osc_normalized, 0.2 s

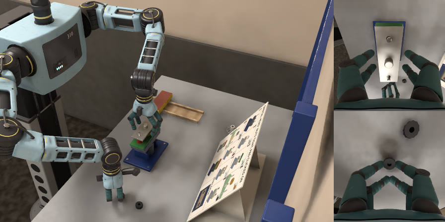R 461 -255 27, 0 0 -100, 57 -82 0, 20, tips 19 -18 131, 19 19 131, -19 7 128, -19 -5 127. L 453 -4 144, 0 0 -100, 100 0 0, 62, tips 19 39 131, 19 -39 131, -19 -39 131, -19 39 131. Base. Camera 942 -877 1035, -32 71 -63, 90 43 1

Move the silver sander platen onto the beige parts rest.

[-0.001, -0.006, -0.031, 0.000, 0.000, 0.000, 0.89, 0.000, 0.000, 0.000, 0.000, 0.000, 0.000, 0.000, 0.000, 0.000, 0.000, 0.000, 0.000, 0.000, 0.000, 0.000, 0.000, 0.000, 0.000, -0.12, 0.000, 0.000, 0.000, 0.000, 0.000, 0.000, 0.000, 0.000, 0.000, 0.000, 0.000, 0.000, 0.000, 0.000, 0.000]
